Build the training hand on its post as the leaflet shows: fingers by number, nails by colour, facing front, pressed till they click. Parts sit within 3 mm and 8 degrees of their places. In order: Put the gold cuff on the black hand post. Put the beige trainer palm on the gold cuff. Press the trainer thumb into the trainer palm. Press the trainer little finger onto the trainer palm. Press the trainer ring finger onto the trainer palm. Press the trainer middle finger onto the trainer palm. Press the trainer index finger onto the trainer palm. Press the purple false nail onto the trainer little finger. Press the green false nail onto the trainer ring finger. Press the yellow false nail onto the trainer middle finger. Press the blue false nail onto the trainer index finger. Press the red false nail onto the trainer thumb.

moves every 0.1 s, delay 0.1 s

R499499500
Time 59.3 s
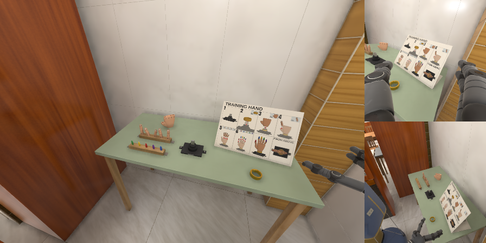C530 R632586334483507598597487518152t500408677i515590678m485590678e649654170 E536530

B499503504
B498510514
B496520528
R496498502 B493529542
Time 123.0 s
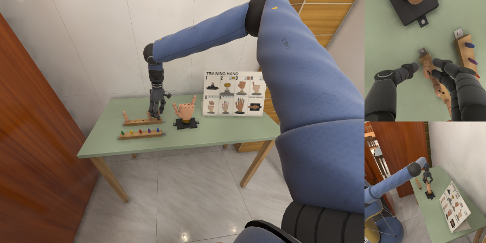C540 R464622421493600499460497409030t500473677i515526678m485525678e563499380 E482539

R498510499501499500500t500506500
R498508499t500506500i500496500m500495500
Rt500506500i500496500m500495500
Rt500506500i500496500m500495500
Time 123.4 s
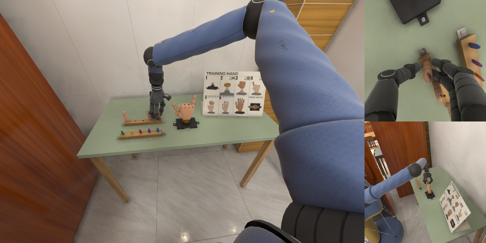C540 R463625421493600500461497408019t500479677i515522678m485521678e563501380 E482539

Rt500506500i500496500m500495500
Rt500506500i500496500m500495500
Rt500501500i500496500m500495500
Rt500502499i500499500m500499500
Rt500513494i500492497m500491496
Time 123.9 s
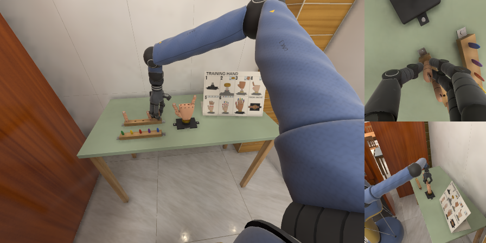C540 R463625421493600500461497408009t500485678i515518678m485516679e563501381 E482539

Rt500525487i500484493m500483492
Rt500531482i500477489m500477488
Rt500528484i500476489m500478490
Rt500523488i500480491m500482492
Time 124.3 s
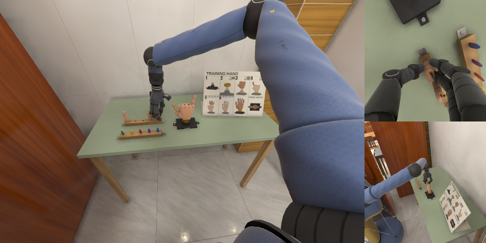C540 R463625421493600500461497408004t500489675i515517678m485514677e563501381 E482539

Rt500519491i500483493m500486494
hold
hold
hold
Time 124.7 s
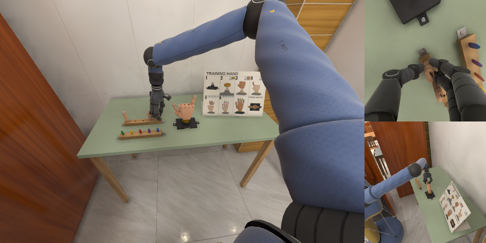C540 R463625421493600500461497408004t500488676i515517678m485514677e563501381 E482539

R500485499
R501469499e502485493
R506456498499500500500t500521490i500482492m500485494e508478489
R513451497t500520490e515477487
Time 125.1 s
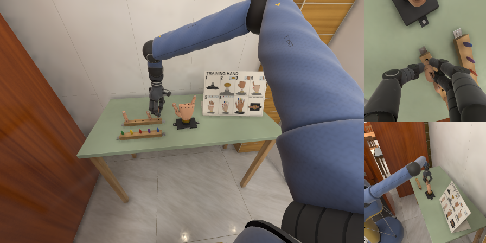C540 R464617421493600500461497408004t500488676i515517678m485514677e564497379 E482539

R524451497499501500500t500521490e525478486
R533455496498500500500t500523488i500479491m500482493e531480485
R539460495498500500500t500526486i500477490m500480491e536483484
R542463495498500500500t500527485i500476489m500479491e538486483
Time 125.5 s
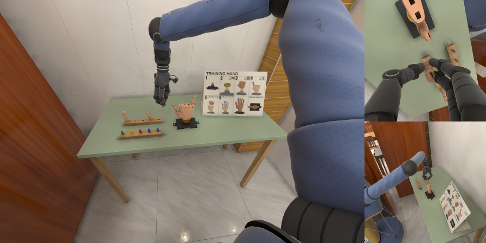C540 R475597420492600498460495408004t500489676i515517678m485513677e575487372 E482539

R544465494498500500500e538487482
R545465495m500479490e537488481
R546468494498500500500e537491481
R546476495e536495483
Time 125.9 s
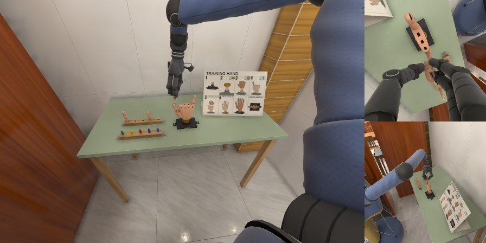C540 R494582418490599497460493408004t500489676i515517678m485513677e592480364 E482539

R540498496498500499500e530505491
R530519497e523514499
R518527499499500499500e514516504
R508524499t500522489i500479491m500483493e507513505
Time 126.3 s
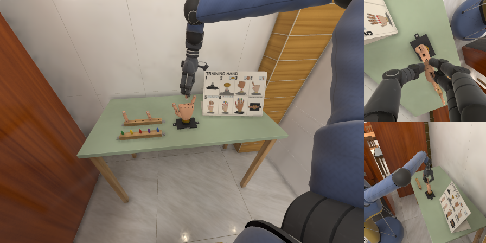C539 R510584416490599495460491409004t500489676i515517678m485513677e606481359 E482539

R502513498t500519491i500482492m500486494
R500503498
Rt500519491
hold
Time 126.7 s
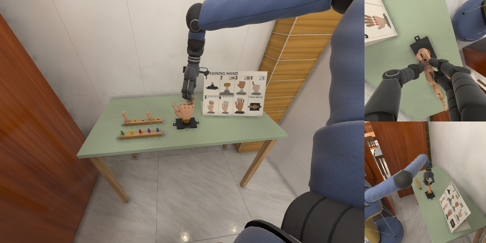C540 R511589416490599495460491409004t500488676i515517678m485513677e608484360 E482539

R500498499500501500500
R500499501499503499500
R500499502498504499500
R500500501
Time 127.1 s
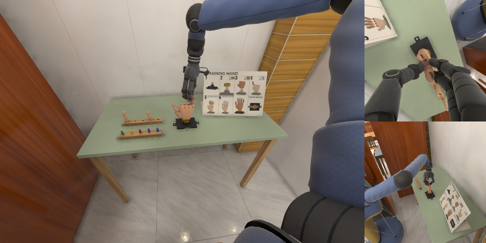C539 R511589417491599494458490410004t500488676i515517678m485513677e607484360 E482539

R500500499
R500500498
R499501499
R499503499
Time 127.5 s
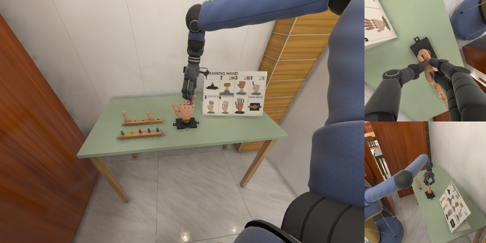C539 R511590417491599493457490410004t500488676i515517678m485513677e607485361 E482539

R499504499
R499504499
R499504498
R500504498
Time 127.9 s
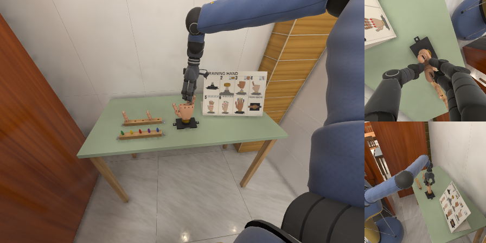C540 R511592417491599493457490410004t500488676i515517677m485513677e607486361 E482539

R500504498
R499504499
R499504499
R499506499t500521489i500479491m500484493
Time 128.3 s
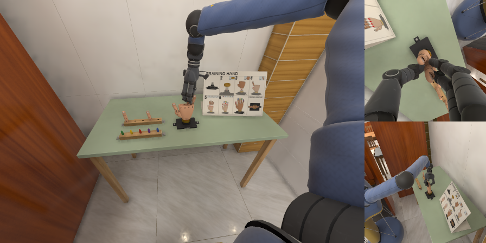C539 R511594417491599493457490410004t500488676i515517677m485513677e607487362 E482539

R499509499t500524488i500477490m500482492
R499511499t500527485i500475488m500479490
R499499499t500528484i500477490
hold
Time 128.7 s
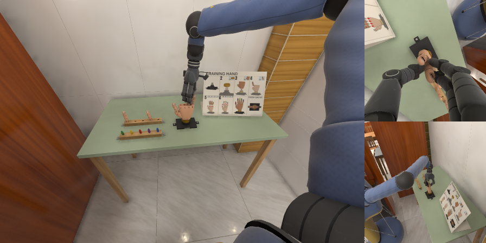C539 R511594418491599493457490410003t500489675i515517677m485513677e607488363 E482539

hold
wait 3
R500498498
R500497498
Rt500526486i500479491m500481491
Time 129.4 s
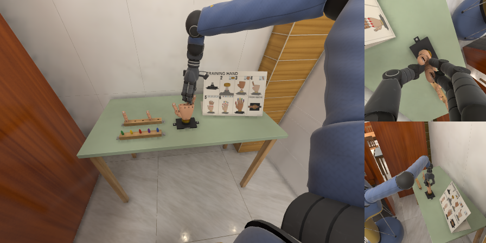C539 R511594417491599493457490410003t500489675i515517677m485513677e607487362 E482539

Rt500525487
Rt500528484i500477490m500479490
hold
Rt500521489i500482493m500484493
Rt500507497i500494498m500494498
R499498499t500499500i500501500m500501500
Rt500498500i500502500m500502500
Rt500497500i500503500m500503500
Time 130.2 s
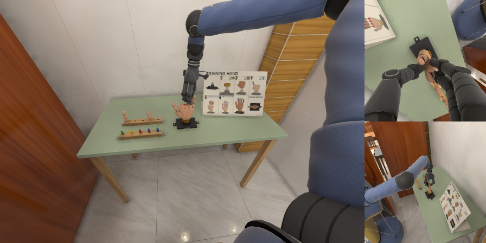C540 R511594417491599493457490410007t500487676i515518678m485514677e607487362 E482539

Rt500496500i500504500m500504500
Rt500488500i500510500m500511500
Ri500511500m500513501
Ri500505500
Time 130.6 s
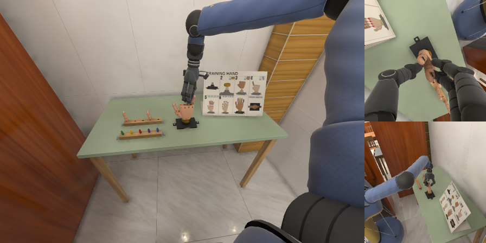C540 R511594417491599493457490410023t500478676i515526678m485521677e607487362 E482539

Ri500498500m500502500
Rt500498501m500499500
Rt500499501m500498500
R500498498
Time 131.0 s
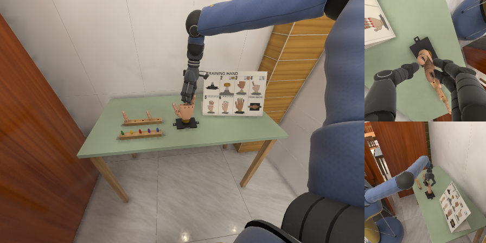C540 R511594417491599493457490410031t500473676i515526678m485526678e607487362 E482539

R500497498
R499495499
R500484499
R498472499
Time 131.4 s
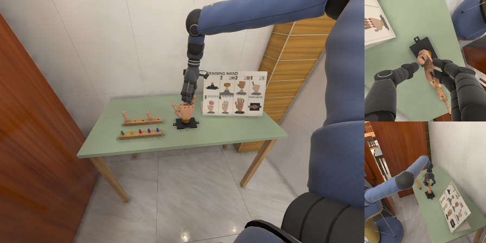C540 R511593417491599493457490410030t500473677i515526678m485526678e607487362 E482539

R487467498e487484496
R474473498500500499500
R459488498501500498500
R449504498501499498500
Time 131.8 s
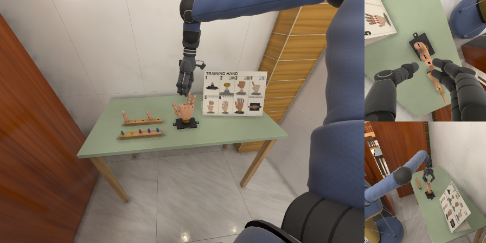C539 R504581417491599493457490410030t500473677i515526678m485526678e602481361 E482539

R446511498501499498500e453501517
R446513497e453502515
R446512497502500499500
R446512497502499499500
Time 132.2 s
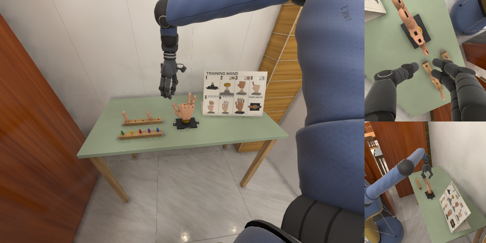C540 R481586417495600494457493410030t500473677i515526678m485526678e582480367 E482539

R446512497502499499500
R446513497502499499500e449508510
R447513497502499499500e447508507
R446513497502500499500e446510505
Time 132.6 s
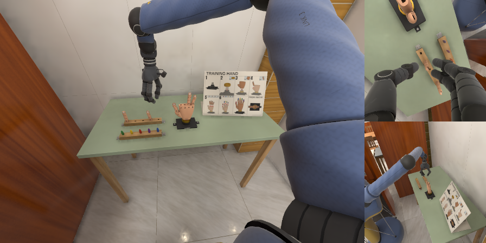C540 R458592416498600496458496409030t500473677i515526678m485526678e559482371 E482539

R446513497502500499500e446512504
R446513497502499499500e445513502
R447513497502499499500e444514499
R447514497502499499500e443517497
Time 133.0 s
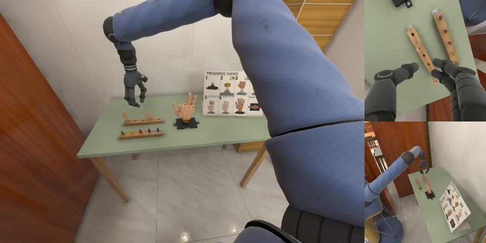C540 R435598416500600498459498409030t500473677i515526678m485526678e535486372 E482539

R449518497502499499500e444520496
R454525498502500499500e449524497
R470532498e466526502
R486537499
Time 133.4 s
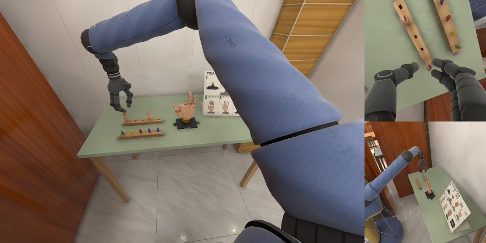C539 R415608415503600500459501409030t500473677i515526678m485526678e511493370 E482539

R497534499
R500525499
R500513499
hold
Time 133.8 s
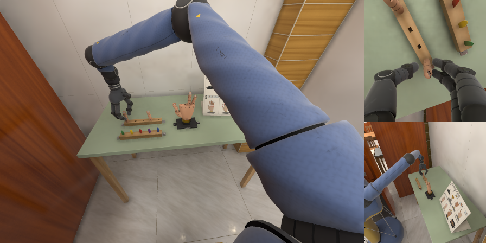C540 R413621415503600500459501409030t500473677i515526678m485526678e507502373 E482539

hold
hold
R501504498500499500500t500505500i500497500m500496500
R502508498i500496500m500495500
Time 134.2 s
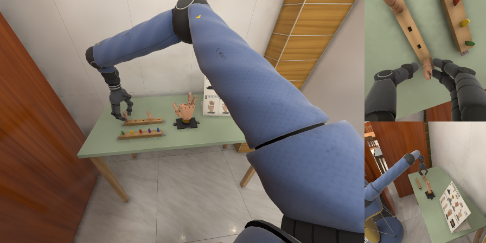C539 R413621416502600501459501409030t500473677i515526678m485525678e508503373 E482539

R501506498t500505500i500496500m500495500
R500501499501500500500t500505500i500496500m500495500
Rt500505500i500496500m500495500
Rt500505500i500496500m500495500
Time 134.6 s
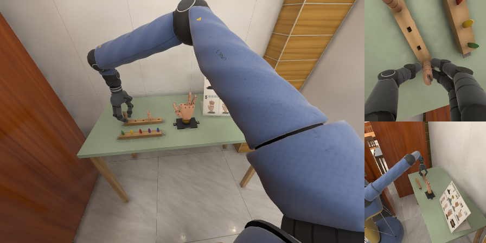C540 R414624415502600501460502408017t500480677i515521678m485519678e508504374 E482539

Rt500505500i500496500m500495500
Rt500502500i500496500m500499500
Rt500500499i500496501
Ri500496500m500500499
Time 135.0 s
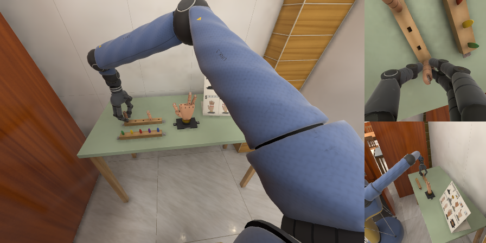C540 R414624415502600501460502408011t500484677i515517678m485517679e508504374 E482539

Rt500507497i500497498m500494498
Rt500519493i500490495m500486495
Rt500524489i500485493m500482493
Rt500521490
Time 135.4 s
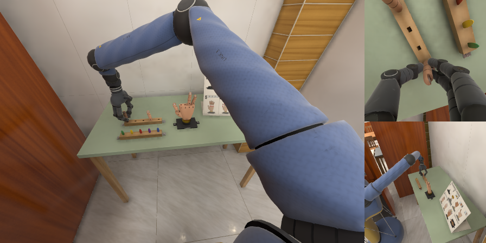C540 R414624415502600501460502408006t500486676i515515677m485516678e508504374 E482539

Rm500481493
Rt500519491
R500496499
R501486499
R505475499
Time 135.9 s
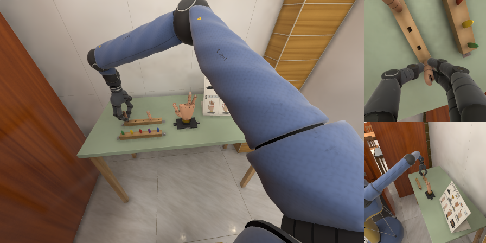C540 R414623415502600501460502408005t500487676i515514677m485516678e508504374 E482539

R518468499e515480497
R532467499499500500500t500521490i500484493m500480491e528477499
R542470500t500522489i500483493m500479491
R546475500t500525487i500481491m500477489
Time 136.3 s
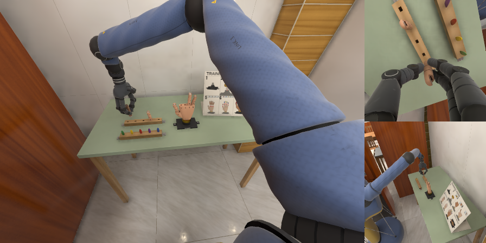C539 R423610415502600501460502408005t500487676i515514677m485516678e517495373 E482539

R547478500498500500500t500527485i500479490m500475488
R547479499
R548479499i500480491e542486498
R548479499e541485495
